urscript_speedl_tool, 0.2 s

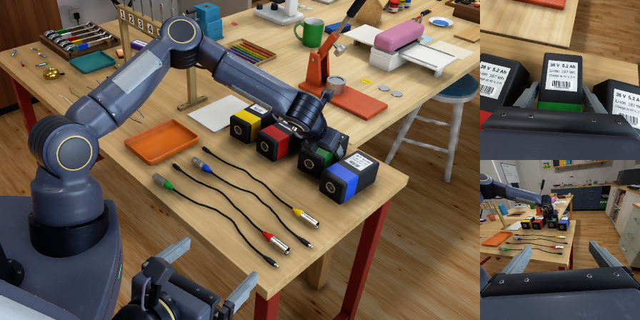R -22 541 443, 52 22 82, 84 -1 -54, 110. L 240 718 976, 39 79 48, 77 1 -63, 78. Camera 761, 2 62 79, 100 -3 0

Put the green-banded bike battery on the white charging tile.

speedl(in_tool([0.000, 0.000, 0.000, 0.00, 0.00, 0.00]), a=5) # right
rq_move(0) # right
speedl(in_tool([0.000, 0.000, 0.000, 0.01, -0.01, 0.00]), a=5) # left
rq_move(116) # left
